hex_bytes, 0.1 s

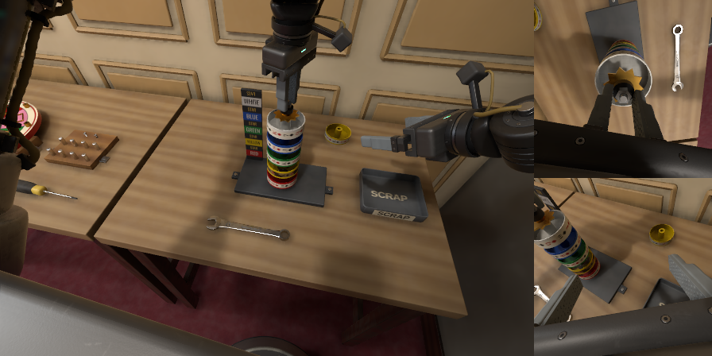R 243 318 383, -40 57 72, 88 0 48, 110. L 42 293 452, 0 100 0, -59 0 -81, 25. Base. Head 15 50. Camera 567, 0 77 64, 100 0 0

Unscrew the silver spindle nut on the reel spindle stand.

8008008008008008000007FB7FD8027F68078B4FFE800800800800800
